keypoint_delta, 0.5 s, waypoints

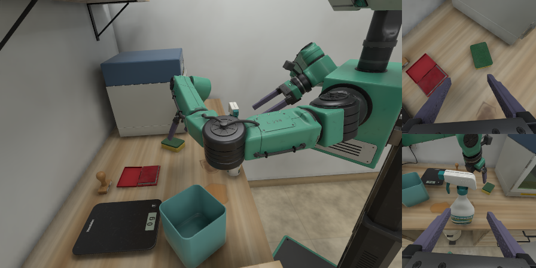R 182 309 677, -82 58 3, 3 0 100, 80. L -110 406 729, -40 86 30, 65 4 76, 80. Camera 536, -3 50 87, 100 6 0

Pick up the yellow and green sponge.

R500500500500500499500500499 L482540587488501494512507477
